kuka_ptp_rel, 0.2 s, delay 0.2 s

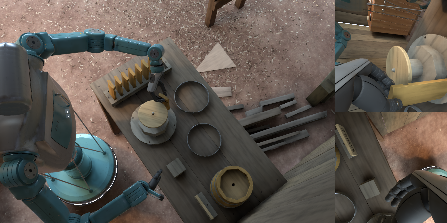R joints 29 40 -21 104 60 -86 156, 505 -230 230, 55 72 -42, -26 -33 -91, 29, tips 15 24 124, 21 69 125, 4 69 125. L joints 52 28 -43 63 94 -77 -131, 551 150 182, 50 -37 -78, 65 76 6, 11, tips 15 -34 124, 21 -60 125, 4 -60 125. Torso joints 426. Base. Camera 498 -487 1683, 4 35 -94, 100 -8 2

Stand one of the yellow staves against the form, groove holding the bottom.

R: PTP_REL {A1 -0.01, A2 0.00, A3 -0.01, A4 0.05, A5 -0.02, A6 -0.01, A7 0.04}
R: GRIP(29.6)
L: PTP_REL {A1 -0.14, A2 -1.16, A3 0.52, A4 -3.40, A5 1.22, A6 -0.74, A7 -2.39}
L: GRIP(0.0)
